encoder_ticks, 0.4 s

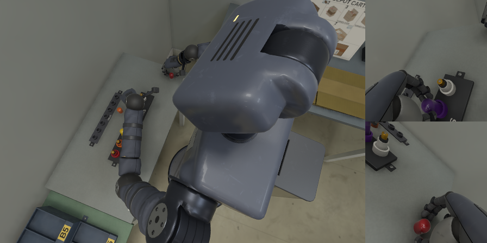R joints -17 57 -12 108 37 -38 20, 414 -367 883, 0 0 -100, 98 18 0, 36, tips 15 21 124, 23 73 125, 6 72 125, -10 40 66, -21 39 60. L joints 34 4 -65 90 11 -71 38, 480 -112 931, 0 0 -100, -87 50 0, 20, tips 15 -28 124, 24 -63 125, 7 -64 125, -10 -42 57, -22 -41 51. Torso joints 854. Base. Camera 96 153 1777, 14 -31 -94, -90 -44 0
1853,2701,1909,3280,2464,1613,2273,36,15,21,124,23,73,125,6,72,125,-10,40,66,-21,39,60,2440,2095,1310,3067,2171,1243,2482,20,15,-28,124,24,-63,125,7,-64,125,-10,-42,57,-22,-41,51,854,0,0,2048

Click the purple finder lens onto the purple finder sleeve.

1853,2701,1909,3280,2464,1613,2273,36,15,21,124,23,73,125,6,72,125,-10,40,66,-22,39,59,2437,2095,1309,3063,2167,1249,2483,34,15,-20,124,24,-73,125,7,-73,125,-10,-41,59,-21,-40,54,854,0,0,2048
